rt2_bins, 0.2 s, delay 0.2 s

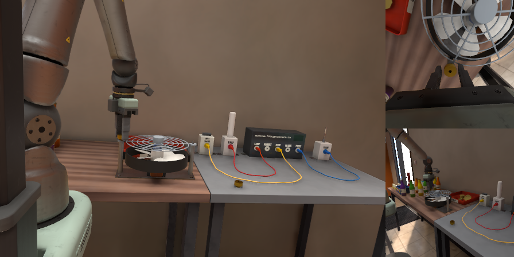R 406 -138 932, 0 0 -100, -85 -52 0, 35. Base. Camera -460 -207 1130, 97 -18 -18, -17 -98 9

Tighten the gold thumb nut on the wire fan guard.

0 128 128 128 128 128 213 172 128 128 128
